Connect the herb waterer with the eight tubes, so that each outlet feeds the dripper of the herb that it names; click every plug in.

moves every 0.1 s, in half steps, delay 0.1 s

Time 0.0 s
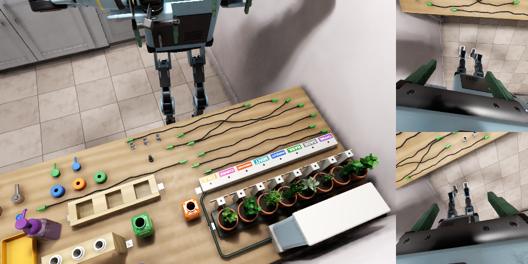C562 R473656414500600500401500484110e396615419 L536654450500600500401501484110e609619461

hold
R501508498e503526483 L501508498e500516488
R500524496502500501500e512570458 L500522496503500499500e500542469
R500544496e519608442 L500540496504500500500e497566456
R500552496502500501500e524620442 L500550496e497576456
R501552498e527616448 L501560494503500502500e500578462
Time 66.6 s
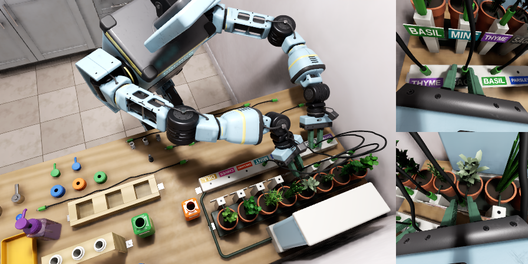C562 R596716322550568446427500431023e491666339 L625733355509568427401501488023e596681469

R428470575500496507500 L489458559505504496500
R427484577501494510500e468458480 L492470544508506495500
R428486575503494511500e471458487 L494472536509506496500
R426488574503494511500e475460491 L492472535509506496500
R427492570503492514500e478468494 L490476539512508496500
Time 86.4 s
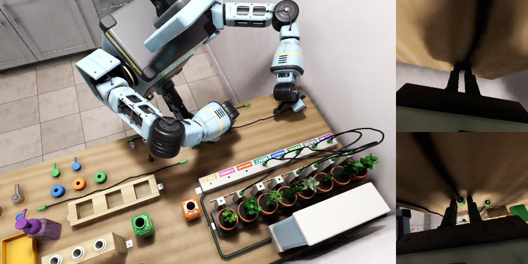C562 R501744361438575476536499407014e482667329 L627744411563574522468499595013e595669468

hold
hold
hold
R501468498506500487500 L497470498495498516500
R502434497512500472500 L491436495491498530500
R499426494514500466500e427440462 L487424487487500532500
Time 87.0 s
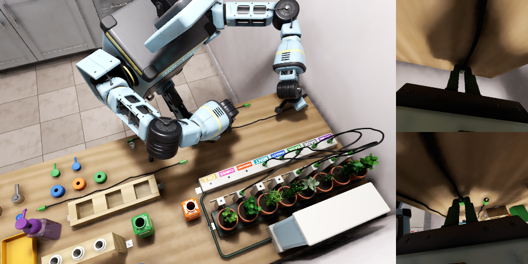C562 R501737361446582479536500407013e476661326 L627738411554581521467498594013e595666472

R496436491513500468500e425448466 L484436483487500532500
R498444487513500468500 L485442482486500534500
R499446486513500468500 L485446482488500535500
R498448485510502469500 L485446479487498532500
R499452483509504470500 L482448475486494527500
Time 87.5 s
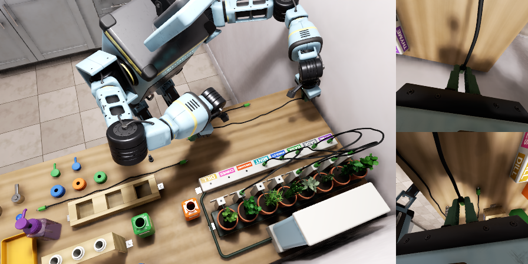C562 R501720357474596489535499406013e454651317 L623722406526596510466499594013e594661475

R500458481505510473500 L482456472484488523500
R500468477501514475500 L481466470484484518500
R500476474498518477500 L482472465482480515500e497492489
R502480471494522480500e451488496 L479474461479474511500e498490492
R502484471493524481500 L479474461480472509500e497490493
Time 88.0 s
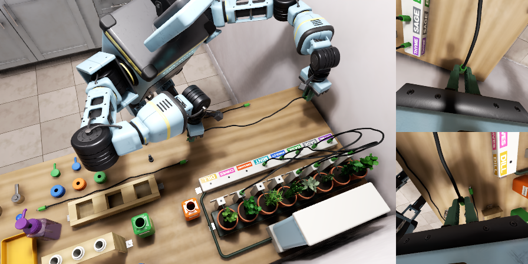C562 R500712351496599491520492402013e437649314 L617712397510599497450508586013e593659473

R503484469494524480500 L480476460480472509500
R503488469494526480500 L478478459480472509500
R504488470492526479500 L474480458480474509500
R511492474492524479500 L466482456480474509500
R520498479494524480500 L460486454480472509500
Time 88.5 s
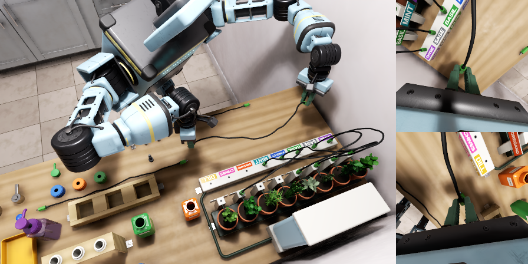C562 R502708342513598483494483402013e427649313 L610706385504598480429517568013e593658471

R528506485494526480500 L452492452480472509500
R536510487492526479500 L445496448480474509500e496492491
R541514490493526477500 L439498446480474509500
R540516492493526477500 L436496447480474509500
R540516492493526477500e532496505 L434498447482474510500
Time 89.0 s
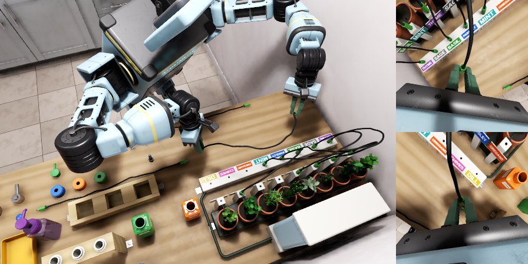C562 R512711339527592472466481408013e432650313 L594705371504593463412521544013e592657468

R543514491493526477500e536498506 L436498447482474510500
R544512489492526479500e540504504 L436498447480474509500
R541514490492528479500e543508503 L436498447480474509500
R541514490493526477500e544510506 L438498448481474507500
R540516489493526477500e542512505 L441498447481474507500
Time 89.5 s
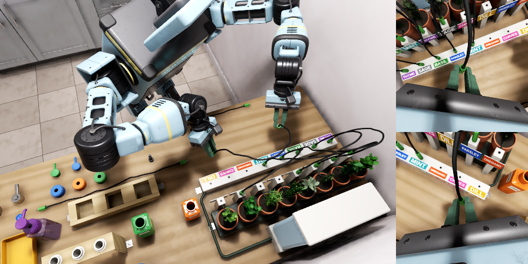C562 R523715336536583457441485421013e443651314 L577704357507586449403518517013e590655460

R537516485492526479500e542508507 L452502440480474509500
R534516483493524481500 L470504435482474510500
R531516477494520482500 L489510425482474510500
R527516472496518483500 L506512417480474509500
R523516467495518485500 L522516410481472507500e475522438
